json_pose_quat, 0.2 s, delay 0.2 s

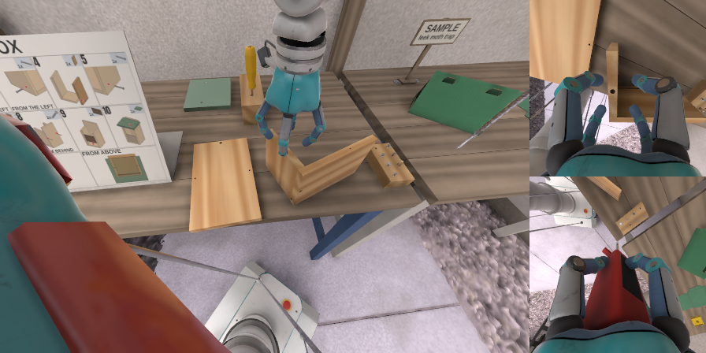R 498 -105 1179, 0 2 -100, 77 -64 -1, 34, tips 0 -24 122, 22 0 122, 0 23 122, -26 0 122. L 369 152 991, 0 0 -100, 94 34 0, 56, tips 0 35 123, 35 0 123, 0 -35 123, -35 0 123. Base. Head 35 55. Camera 136 42 1224, 47 33 -82, 57 -82 0
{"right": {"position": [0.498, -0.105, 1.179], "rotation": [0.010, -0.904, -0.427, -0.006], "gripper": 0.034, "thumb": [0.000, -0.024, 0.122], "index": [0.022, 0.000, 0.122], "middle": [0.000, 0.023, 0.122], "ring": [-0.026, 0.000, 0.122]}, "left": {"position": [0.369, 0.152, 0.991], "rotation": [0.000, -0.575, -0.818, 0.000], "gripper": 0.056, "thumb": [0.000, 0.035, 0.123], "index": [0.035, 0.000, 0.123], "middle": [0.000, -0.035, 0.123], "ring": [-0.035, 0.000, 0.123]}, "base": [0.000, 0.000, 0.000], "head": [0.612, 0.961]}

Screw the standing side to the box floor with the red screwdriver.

{"right": {"position": [0.498, -0.107, 1.181], "gripper": 0.019, "thumb": [-0.001, 0.015, 0.092], "index": [-0.023, 0.000, 0.073], "middle": [-0.003, -0.024, 0.070], "ring": [0.025, 0.000, 0.070]}, "left": {"position": [0.384, 0.157, 0.990], "rotation": [0.001, -0.570, -0.822, -0.002], "index": [0.034, 0.000, 0.123]}, "base": [-0.017, 0.001, -0.018]}
